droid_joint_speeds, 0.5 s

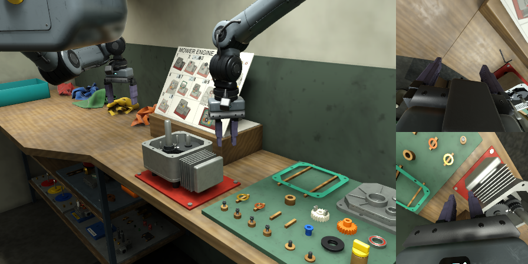R joints 86 48 -121 115 -60 -16 128, 367 -248 159, 0 0 -100, -42 91 0, 30. L joints 40 -7 25 59 -77 -111 60, 591 229 193, 0 0 -100, 0 -100 0, 94. Torso joints 657. Base. Camera -512 -499 521, 88 34 -34, 34 -94 -4

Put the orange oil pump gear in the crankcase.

[-0.15, 0.69, -0.08, -0.03, 0.23, -0.09, -0.89, 0.68, 0.00, 0.00, 0.01, 0.00, 0.00, -0.01, 0.00, 0.00, -0.002, 0.000, 0.000, 0.000]
